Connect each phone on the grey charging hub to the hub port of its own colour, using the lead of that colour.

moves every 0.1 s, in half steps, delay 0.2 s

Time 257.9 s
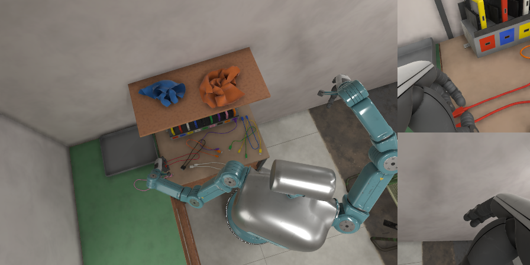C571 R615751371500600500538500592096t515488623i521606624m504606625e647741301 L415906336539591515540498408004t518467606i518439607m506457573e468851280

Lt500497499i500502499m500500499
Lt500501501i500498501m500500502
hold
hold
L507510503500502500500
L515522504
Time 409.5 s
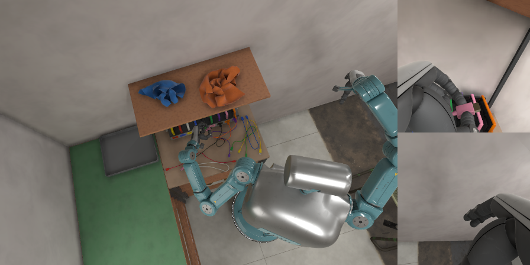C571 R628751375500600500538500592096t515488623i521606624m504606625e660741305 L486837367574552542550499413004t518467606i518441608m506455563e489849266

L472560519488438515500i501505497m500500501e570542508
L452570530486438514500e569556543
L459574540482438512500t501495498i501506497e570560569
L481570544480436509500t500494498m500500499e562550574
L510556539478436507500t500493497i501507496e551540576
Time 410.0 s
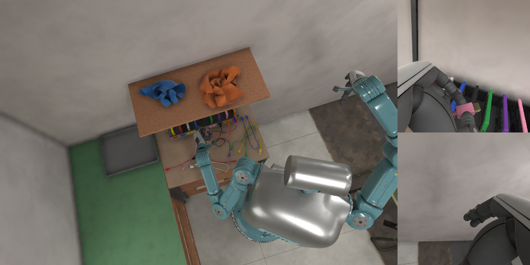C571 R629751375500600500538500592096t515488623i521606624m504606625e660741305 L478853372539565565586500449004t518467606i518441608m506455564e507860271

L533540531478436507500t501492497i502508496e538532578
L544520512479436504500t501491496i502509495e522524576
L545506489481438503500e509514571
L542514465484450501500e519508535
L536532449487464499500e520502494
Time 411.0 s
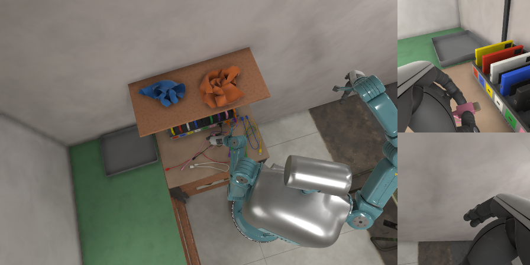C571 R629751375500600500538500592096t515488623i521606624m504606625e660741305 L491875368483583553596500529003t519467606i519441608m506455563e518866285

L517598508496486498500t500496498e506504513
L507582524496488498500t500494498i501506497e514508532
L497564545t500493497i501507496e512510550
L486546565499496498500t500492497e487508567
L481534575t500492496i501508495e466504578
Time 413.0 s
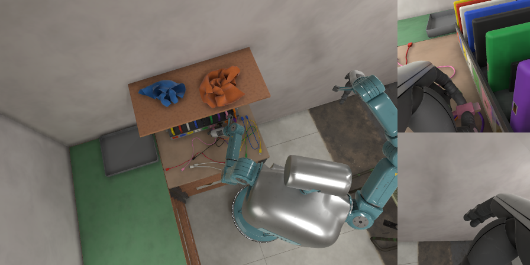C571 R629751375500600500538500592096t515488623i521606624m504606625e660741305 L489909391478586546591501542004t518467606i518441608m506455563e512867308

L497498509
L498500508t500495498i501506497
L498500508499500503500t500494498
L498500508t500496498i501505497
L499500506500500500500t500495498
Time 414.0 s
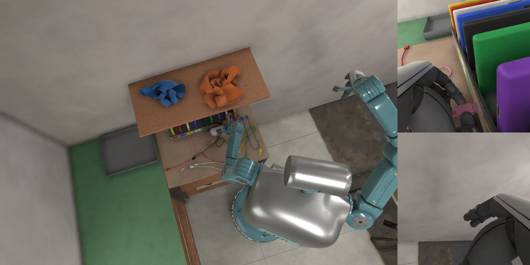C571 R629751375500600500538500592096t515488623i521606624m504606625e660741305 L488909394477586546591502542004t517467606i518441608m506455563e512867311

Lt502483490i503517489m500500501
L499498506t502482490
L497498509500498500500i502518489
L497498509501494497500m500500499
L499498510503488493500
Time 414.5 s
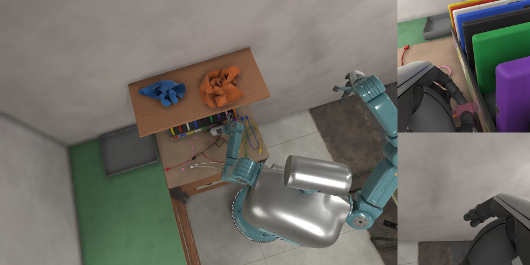C571 R629751375500600500538500592096t515488623i521606624m504606625e660741305 L488909394477586546591502542003t517466606i518441608m506455563e512867311

L498498508502496496500
L496498508498514508500
L494498506498516511500
L497498507499502503500
L498498508502494496500
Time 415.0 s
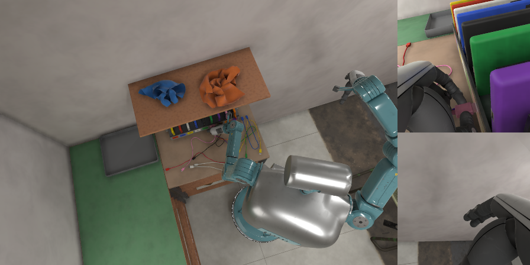C571 R629751375500600500538500592096t515488623i521606624m504606625e660741305 L488909395477586546591502542003t517466606i519441609m506455563e512867312

hold
L497498507502498499500
hold
hold
L499500506t502487493i502514491
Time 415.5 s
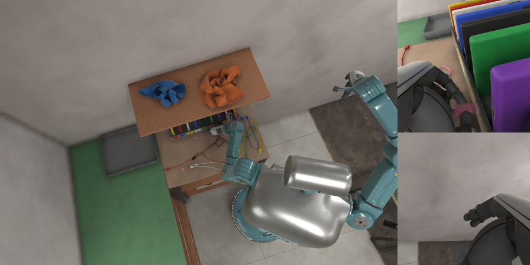C571 R629751375500600500538500592096t515488623i521606624m504606625e660741305 L488909395477586546590502543003t517466606i519441609m506455563e512867312

L498500504t501495498i501505498
L499500503t500501500i499500500
L498500501t500502500i496498500
L501502494499504498500t500503501i498498500
L504504485496508498500t500503502i499497500
L505506479496510498500t499503501
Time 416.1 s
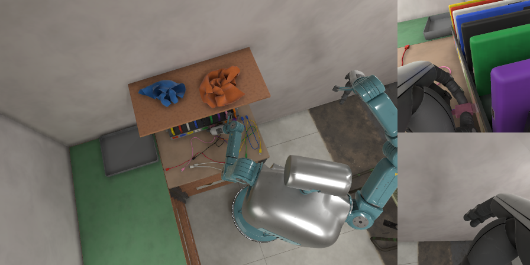C571 R629751375500600500538500592096t515488623i521606624m504606625e660741305 L488909395477586546590502543004t517467606i520440609m506455563e512867312

L507506478496510498500t499503501
L507504481499510498500t499502499
L505502482497510499500t501497499i500505498m500501512e484498477
L502502489t501495499i500507498e487498487
Li500506499
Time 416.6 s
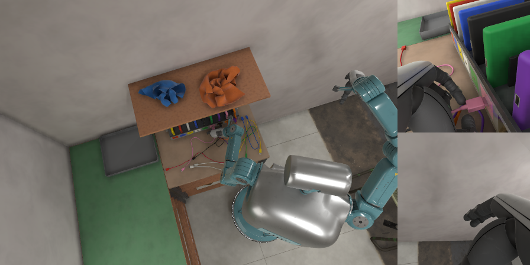C571 R629751375500600500538500592096t515488623i521606624m504606625e660741305 L489910390482587546594501535009t517470607i519437609m506455563e510867306

L499500503t500497500i500505500
Lt500498500i500505500
L498500504t500498500i501505500
Lt500497500i501505499
L499500506t500496500i501505499
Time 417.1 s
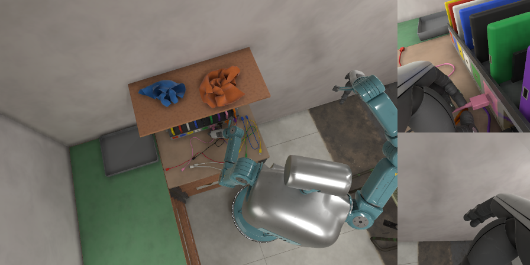C571 R629751375500600500538500592096t515488623i521606624m504606625e660741305 L490910389483588545594501533000t517465606i519444608m507456574e509867304

L498500508i500500499
L498498511t501496499
L497498514t501495499
L496498515502498499500t500495500
L495496518i500501500
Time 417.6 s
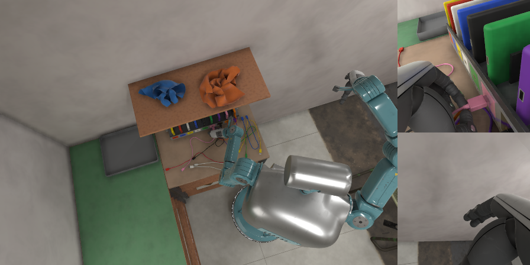C571 R629751375500600500538500592096t515488623i521606624m504606625e660741305 L489910390483588545594501533000t517462607i519445608m507456574e509867306

L496496519502498499500t501495500i500501500
L496496522500496500500t502495499
L496496522t502495499
L496494522501498502500
L494494523503498501500t503495500i501502499
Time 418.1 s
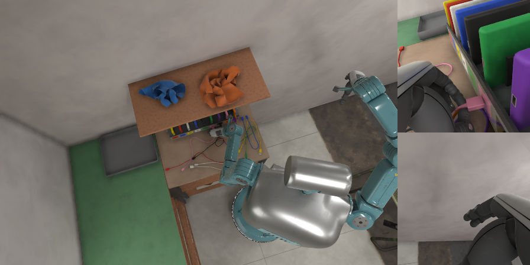C571 R629751375500600500538500592096t515488623i521606624m504606625e660741305 L489910391483588544593500536000t515459607i518443609m507456575e510867308

L493494526503498501500
Lt503499499
L491494526t504495496i502508496m500501498
Lt505491493i503512493m500500497
Lt505487492i503515492m500500497
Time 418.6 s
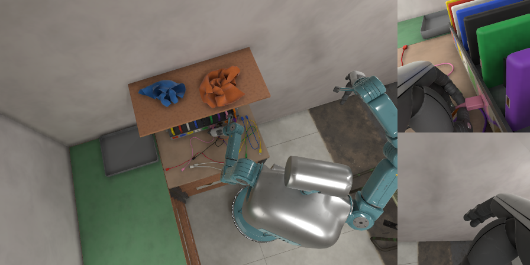C571 R629751374500600500538500592096t515488623i521606624m504606625e660741305 L489910392481588544592501538000t514457607i518441609m507456575e511867309

Lm500500497
Lm500500497
Li503512494m500500497
hold
Lm500500497
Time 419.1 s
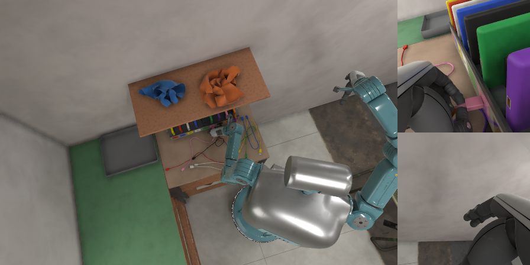C571 R629751375500600500538500592096t515488623i521606624m504606625e660741305 L489910392481588544592501539000t514457605i519444608m507456571e511867309

hold
L495494521501506502500t505492495i502510495m500500499
L496494512502512499500t504502499i501502498m500500502
L498496504502512499500t503511502i500494500
L499498498t502514501i499492500m500502505
L502494492t503514502i499491501
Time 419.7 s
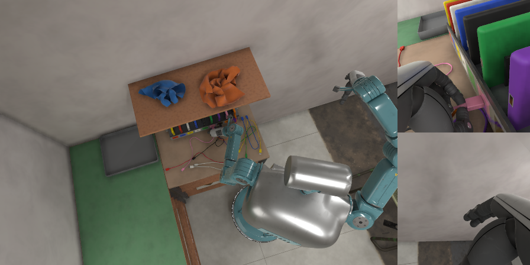C571 R629751375500600500538500592096t515488623i521606624m504606625e660741305 L489910392483588545594500535000t515458605i519444607m507456568e510867308

L504490488t502508500m500500505
L507480481498498501500t501502500i500499500
L508474473498492501500t500499500
L510474462500478500500t499498500i500501500e515504490
L510480450500460500500i500501500e529506497
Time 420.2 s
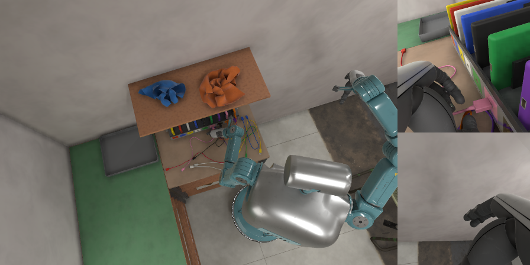C571 R629751375500600500538500592096t515488623i521606624m504606625e660741305 L490906388482588545594501535011t518472607i518435608m507456574e510867303

L494486441500450500500
L468490435500444500500t500496498i500504498m500500498
L444492431501444502500t500498500i500502500m499500500
L433494432501448502500t500497499i500503499m500500499
L429494430500454500500t500502501i500499501m500500501e489498488
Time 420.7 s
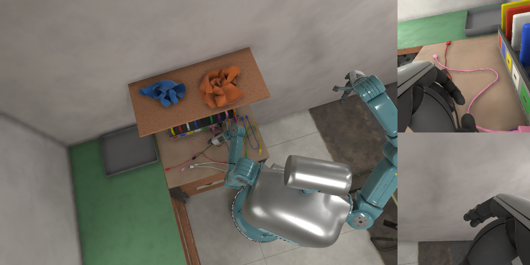C571 R629751375500600500538500592096t515488623i521606624m504606625e660741305 L484902372465587534570500571006t518468606i518438607m506456573e516868302

L428494428500458500500t500500499i500501500e483498482
L426494429499462503500t501497499i501504499m500500498e489498483
L428494433501464502500t500501500i500501500m500500501e498500489
L435494440501458502500t500500501i500499500m500500501e516502513
L444494449500448500500i499498501e533504545
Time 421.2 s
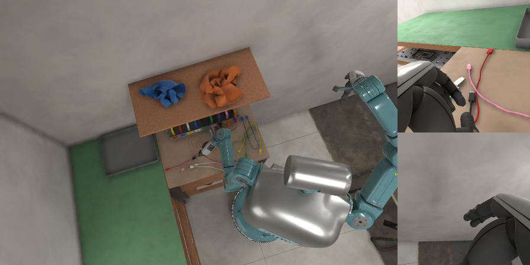C571 R629751375500600500538500592096t515488623i521606624m504606625e660741305 L467901354455587521542500591004t518467605i518440607m507456573e514868298

L451496456498440501500e538502575
L456496460498438501500e529496589
L460496462498436501500e511488596
L458496463499434503500e493480597
L458504466499436503500e478472592
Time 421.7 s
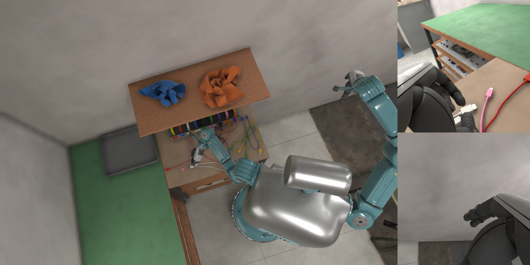C571 R629751375500600500538500592096t515488623i521606624m504606625e660741305 L453900340451587497494500600005t518468606i518438608m507457574e520868311

L462516468500440500500e464466582
L469524475500452500500e464468565
L477528484500468500500e469474547
L487522492500482500500e482484527
Le492492510
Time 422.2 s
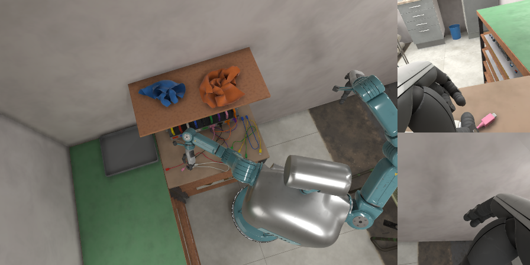C571 R629751375500600500538500592096t515488623i521606624m504606625e660741305 L444903331458587473446500584005t518468606i518438608m507457574e514861333

hold
hold
L500500500
hold
hold
L499500498
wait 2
L493512497e497496507
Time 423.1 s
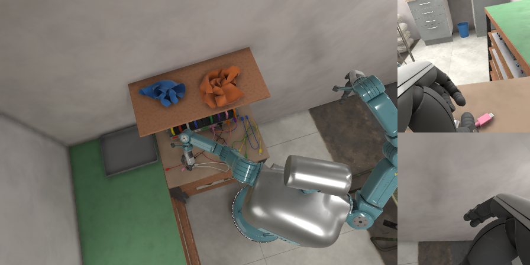C571 R629751375500600500538500592096t515488623i521606624m504606625e660741305 L443905330460587471441500581005t518468606i518438608m507457574e512859336

L488524493498498501500e493490514
L483534490e486488514
L482538488e482488509
L483534490e481492503
L487528492
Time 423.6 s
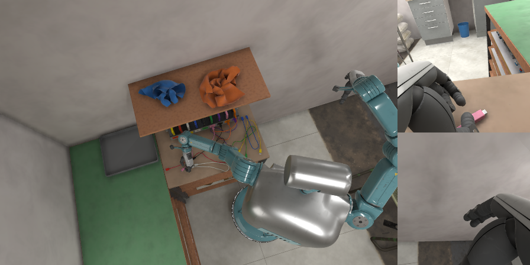C571 R629751375500600500538500592096t515488623i521606624m504606625e660741305 L440911329460586470441500580005t518468606i518438608m507457574e510857338

L490518492
L494514494t500497500i500503500
L496508498t500495500i501505500
L498506501
Lt499500500i500501500
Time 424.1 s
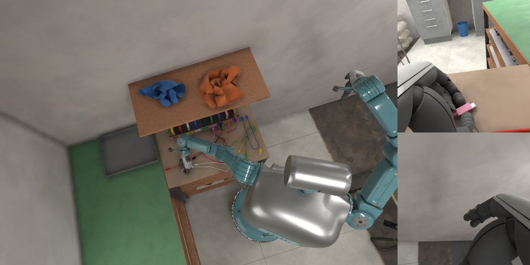C571 R629751375500600500538500592096t515488623i521606624m504606625e660741305 L437916327460586470441501580003t518467606i518439608m507457574e506856338

L500508500502500499500t500499498i500503498m500500499
Lt500495497i501506497m500500497
Lt501493496i502508496
Lm500500497
Lt500493497m500500497
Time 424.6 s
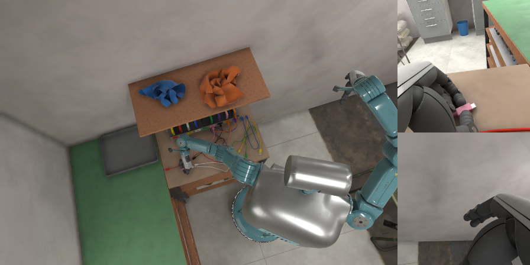C571 R629751375500600500538500592096t515488623i521606624m504606625e660741305 L437916327460586470440500580001t518465605i519442607m507456573e505856338

Lm500500497
Lm500500497e502494511
L500504500500500500500e506484530
Lt500493497i500508497m500500497e506474544
Le503468548
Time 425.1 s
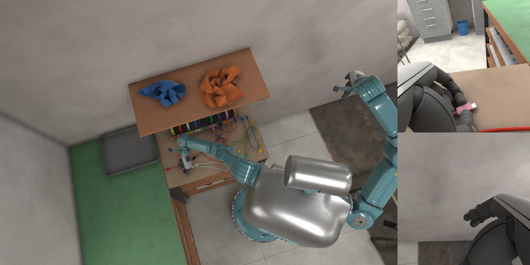C571 R629751375500600500538500592096t515488623i521606624m504606625e660741305 L437916327460586470440500580001t518465605i520442607m507456568e506854340

Lm500500497e498464547
L502506499e493460543
Lt501492497m500499498e488458539
Le483456536
Le479456533
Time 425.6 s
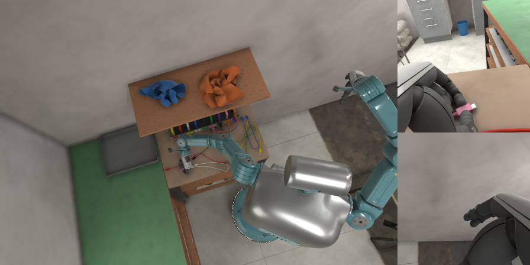C571 R629751375500600500538500592096t515488623i521606624m504606625e660741305 L437916327459586470441500580001t518465605i518442607m507456565e506847350

Le480464523
L503506501
L504504502e494490506
L504500502e500492507
L508490504
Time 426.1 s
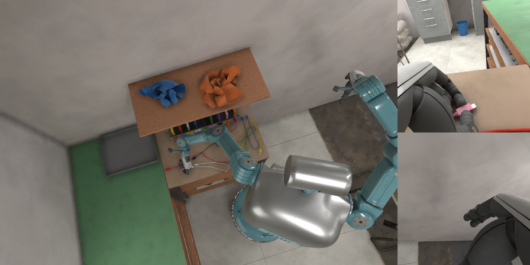C571 R629751375500600500538500592096t515488623i521606624m504606625e660741305 L437916327459586470441500581001t518465606i518442607m507455564e502838357

L513478508500502500500
L523460516505508504500t500494497i501506497m500499499
L533442521513518508500t500496498i501504498
L543430529521530513500m500500499e602428562
L552430535526538517500t500495498i501505498e609412555
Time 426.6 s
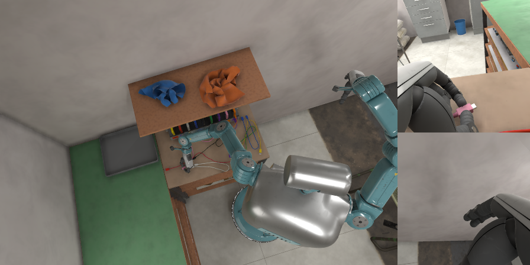C571 R628751375500600500538500592096t515488623i521606624m504606625e660741305 L440910330457587475444496583001t518465606i518442608m507455563e507833362

L561444541530542516500t501494497i501506497
L571468549534546515500t501493497i501507497
L572486550535546513500t501494497i501506497
L568492544530542509500t500496498i500504498e577464496
L560494539528538505500t501495498i501505497
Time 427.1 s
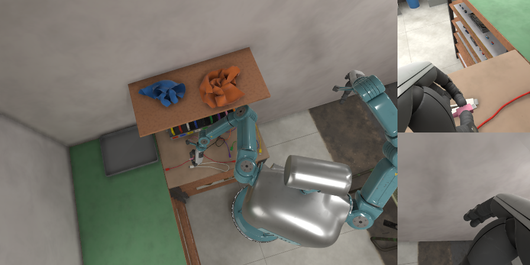C571 R629751375500600500538500592096t515488623i521606624m504606625e660741305 L456897343444581518479466592001t518465606i518442608m507455563e533811374

L503502501500500500500
hold
hold
hold
hold
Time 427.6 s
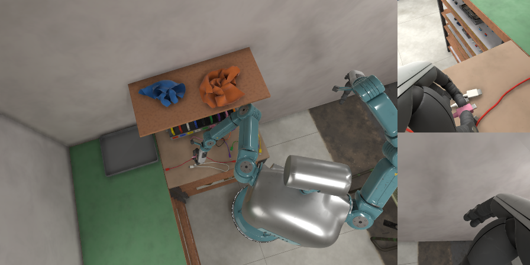C571 R629751375500600500538500592096t515488623i521606624m504606625e660741305 L458897344444579523484462591001t518465606i519442608m507455563e537807375

Lt500496498i500504498e509514496
L497500499e537546483
Lm500500501e555574468
Li501504498e556584458
L500500500e549586450
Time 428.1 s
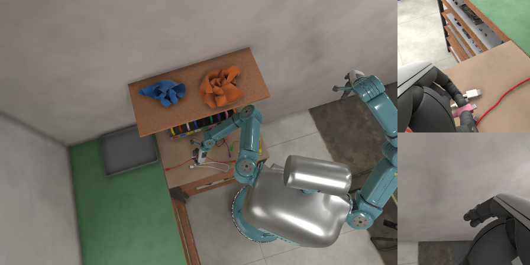C571 R629751375500600500538500592096t515488623i521606624m504606625e660741305 L458897344444580523484462591001t518465606i518442608m507455563e540811374

Le540586444
Le531584438
L500500500e522582432
Le513578429
L499500503e504574427
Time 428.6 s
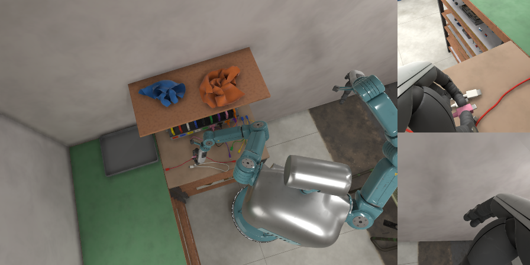C571 R629751375500600500538500592096t515488623i521606624m504606625e660741305 L458897344444580523484463591001t518465606i519442608m507455563e552833360

Le493570425
Le486566422
L500500500503502501500t501495498e478562421
Lt501496499e471556421
Lt501495498e461550420
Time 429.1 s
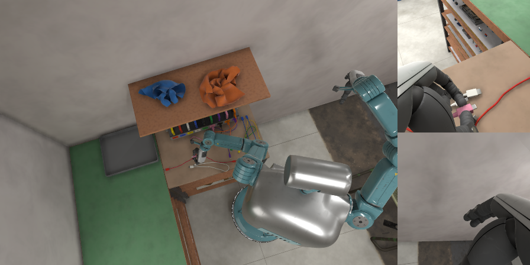C571 R629751375500600500538500592096t515488623i521606624m504606625e660741305 L458897344444580523484463591001t518465606i519442608m507455563e552852341

Lt500496499e452544421
Lt501495498e446538423
Li501505497m500500499e444528431
Lt501493497i501507497e461516456
L500500500i501506497
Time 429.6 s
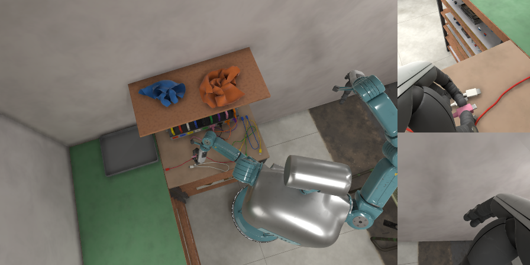C571 R629751375500600500538500592096t515488623i521606624m504606625e660741305 L458897344444579523484462591001t518465606i519442608m507455563e539866317

Lt500496498i500504498
L501500502
Lm500500501
hold
Le482504483
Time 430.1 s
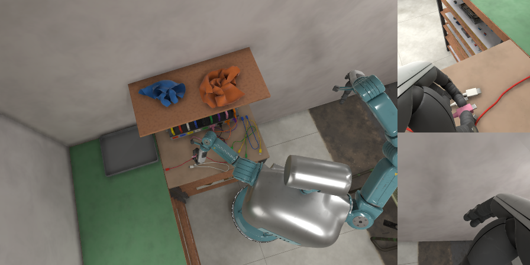C571 R629751375500600500538500592096t515488623i521606624m504606625e660741305 L458897344444579524484462591001t518465606i518442608m507455563e537867315

Le461510464
Le447510454
L498500501e444506453
Le442502457
L500498500501508497500e455500458
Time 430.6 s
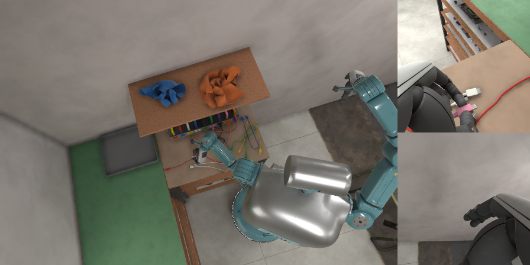C571 R629751375500600500538500592096t515488623i521606624m504606625e660741305 L458897344444579523484462591001t518465606i518442608m507455563e530869308

L500496500502522499500e470498455
L498492501504538499500e474496440
L498488501506552498500e472490422
L497486499506562498500e464482411
L496486501508566497500e454472406
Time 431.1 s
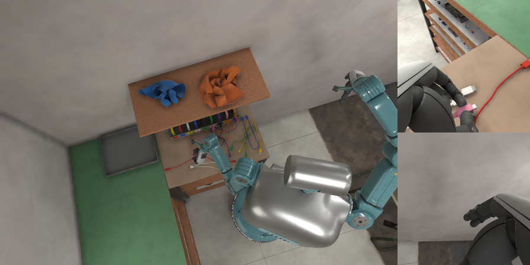C571 R629751375500600500538500592096t515488623i521606624m504606625e660741305 L458896345450579535502460592001t518465606i518442608m507455563e520868296

L497486502507566496500t501496498e455468412
L497484502507564496500e462464422
L497486502505556497500t501495498i501505497e470466438
L497488502505542497500t501494498i501506497m500500499e468468452
L498494501503526498500t501495498i501505497e472474468
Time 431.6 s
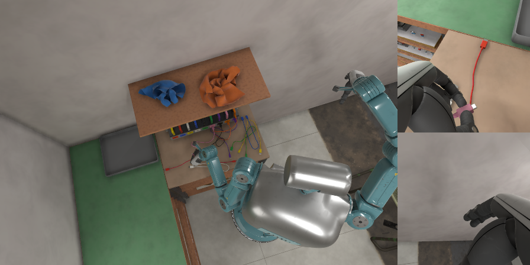C571 R629751375500600500538500592096t515488623i521606624m504606625e660741305 L458892346480577560550455574001t518465606i518442608m507455563e509862273

L500498500t501496498i501504498
Lt500496498
L500500500500500500500m500500501
hold
hold
